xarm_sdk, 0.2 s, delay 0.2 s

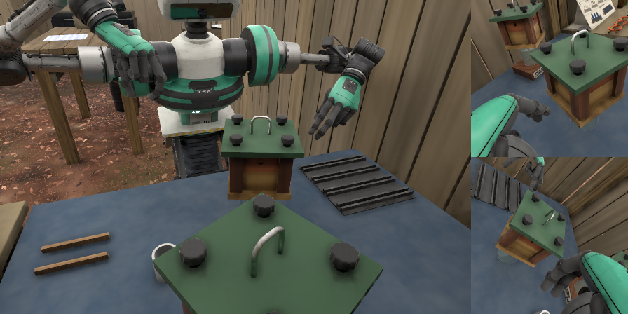R 377 -179 322, 9 -5 -99, 52 86 1, 40, tips 15 19 124, 24 74 125, 6 75 125, -10 40 66, -21 39 60. L 407 239 206, -21 -39 -90, -84 55 -4, 96, tips 15 12 123, 24 -106 124, 6 -107 126, -10 -40 66, -21 -39 59. Base. Camera 994 -168 513, -82 26 -51, 30 95 0
right.set_servo_cartesian([376.6, -179.2, 321.7, 179.6, 6.1, 148.8])
right.set_gripper_position(353)
right.move_thumb(14.8, 19.5, 124.2)
right.move_index(24.3, 73.9, 125.5)
right.move_middle(6.1, 74.7, 125.3)
right.move_ring(-9.6, 40.5, 66.1)
right.move_little(-21.2, 39.1, 59.7)
left.set_servo_cartesian([406.5, 239.0, 206.3, -177.3, -26.0, -124.4])
left.set_gripper_position(850)
left.move_thumb(14.7, 12.3, 122.8)
left.move_index(24.1, -105.9, 124.2)
left.move_middle(5.9, -106.5, 125.7)
left.move_ring(-9.7, -40.5, 65.7)
left.move_little(-21.5, -39.5, 59.1)
base.move(0.0, 0.0, 0.0)

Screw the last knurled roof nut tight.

right.set_servo_cartesian([357.5, -264.7, 299.8, 180.0, 7.7, 147.0])
right.set_gripper_position(351)
right.move_thumb(15.0, 19.7, 124.2)
right.move_index(24.3, 74.6, 125.5)
right.move_ring(-10.0, 40.6, 65.4)
right.move_little(-21.0, 39.0, 59.7)
left.set_servo_cartesian([374.8, 263.5, 264.4, -177.1, -3.8, -139.2])
left.move_thumb(14.8, 13.1, 122.7)
left.move_index(24.1, -105.3, 124.6)
left.move_middle(5.8, -106.7, 125.7)
left.move_ring(-9.7, -40.2, 65.1)
left.move_little(-21.3, -39.3, 58.7)
